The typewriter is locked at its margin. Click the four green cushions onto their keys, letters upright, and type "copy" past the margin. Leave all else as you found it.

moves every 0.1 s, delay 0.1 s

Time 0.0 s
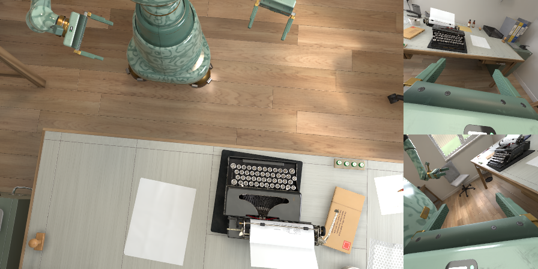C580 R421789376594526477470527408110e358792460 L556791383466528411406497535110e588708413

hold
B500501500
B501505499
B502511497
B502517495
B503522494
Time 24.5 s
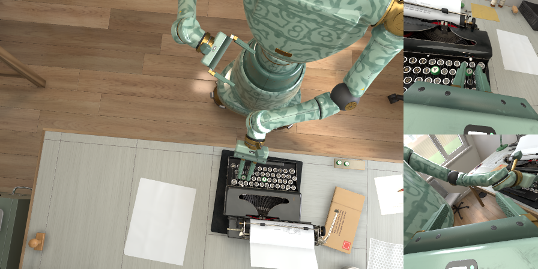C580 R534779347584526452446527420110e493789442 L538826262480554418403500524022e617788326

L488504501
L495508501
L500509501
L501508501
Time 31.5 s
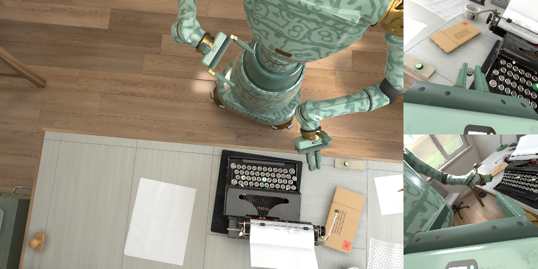C580 R534779347584526452446527420110e493789442 L598826269516553416402500482017e658790333

L459492494498519500500
L459493494498519501500
L460494493498520501500e494495487
L460495494498520501500e494494486
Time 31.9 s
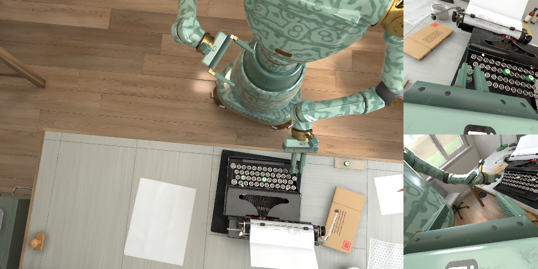C580 R534779347584526452446527420110e493789442 L581823266492550414400500509017e654789329

L460495494498519501500e492494486
L459495495499519501500
L459497495499519501500
L460498495498519501500
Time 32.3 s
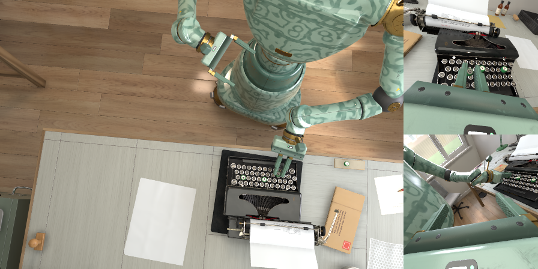C580 R534779347584526452446527420110e493789442 L564821264469548418407500536017e650787324

L461500496498519501500
L464502497499518501500
L470504497500516501500
L478506498500511501500
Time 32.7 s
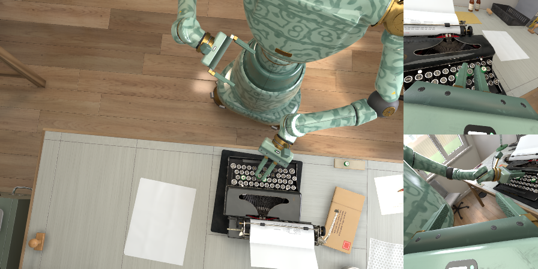C580 R534779347584526452446527420110e493789442 L548822262448546428419501558017e644785319

L486509499500507501500
L493507500
L499504500500501500500
L501501500
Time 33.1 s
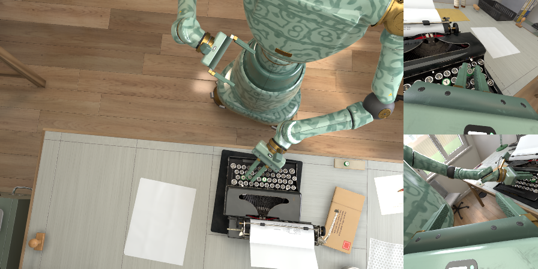C580 R534779347584526452446527420110e493789442 L542825262442545433424500565017e642785319

hold
hold
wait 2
L500502500
L500504500
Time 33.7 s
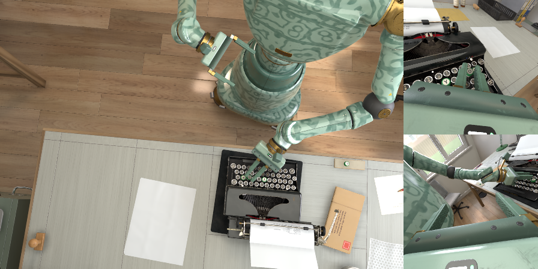C580 R534779347584526452446527420110e493789442 L543825262442545433424500565017e642785319

L500505501
L500505500
hold
L500502499
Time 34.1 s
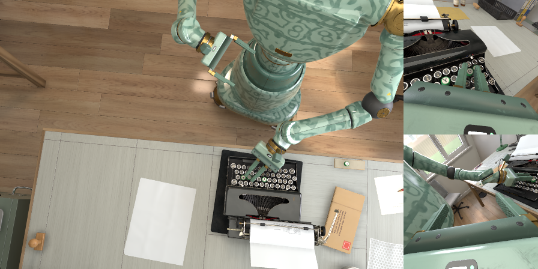C580 R534779347584526452446527420110e493789442 L543827262442545432424500565017e641786320

L499501500
L499501499502501499500
L499500499505501496500
L499500499506500494505
